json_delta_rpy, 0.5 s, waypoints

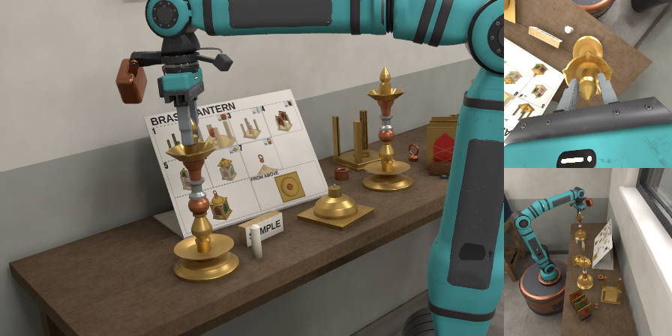R 361 331 275, 0 0 -100, -81 58 0, 37. Camera -636 690 516, 86 -42 -29, -46 -89 -9

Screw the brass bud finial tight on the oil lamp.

{"arm": {"position": {"x": 0.1, "y": 0.0, "z": 0.2}, "rotation": {"roll": 0.4, "pitch": 0.0, "yaw": 66.9}}}
